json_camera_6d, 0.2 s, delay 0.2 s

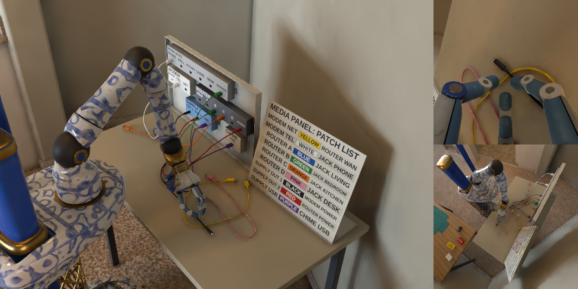R -60 232 1691, 40 92 -3, -40 20 89, 18, tips 0 -19 146, 14 8 147, -14 8 146. Base. Camera 2030, 0 -80 -60
{"arm": {"position": [-0.060, 0.232, 1.691], "rotation": [-0.824, 0.344, -0.451, -0.403, 0.204, 0.892], "gripper": 0.018, "thumb": [0.000, -0.019, 0.146], "index": [0.014, 0.008, 0.147], "middle": [-0.014, 0.008, 0.146]}, "base": [0.000, 0.000, 0.000]}

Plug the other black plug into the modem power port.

{"arm": {"position": [-0.046, 0.251, 1.679], "rotation": [-0.809, 0.356, -0.468, -0.415, 0.219, 0.883], "gripper": 0.017, "thumb": [0.000, -0.019, 0.146], "index": [0.013, 0.007, 0.146], "middle": [-0.014, 0.007, 0.146]}, "base": [0.000, 0.000, 0.000]}
